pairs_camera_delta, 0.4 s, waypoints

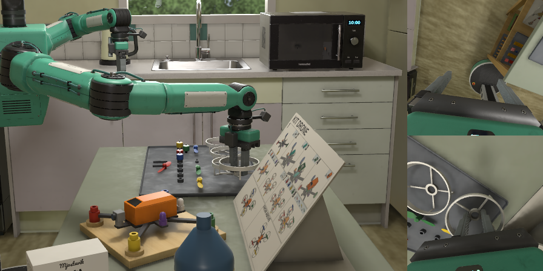R 99 96 1673, 0 97 24, 70 17 -69, 28. L -316 -241 2292, 0 97 24, 25 23 -94, 110. Base. Camera 1341, -1 -97 -24

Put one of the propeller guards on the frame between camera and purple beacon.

R: position x=-47 y=-40 z=-52 rotation rx=-0.1 ry=-4.6 rz=-1.3 grip=-11 | L: position x=+0 y=+0 z=+0 | base forward=+0 left=+0 turn_left=+0.0
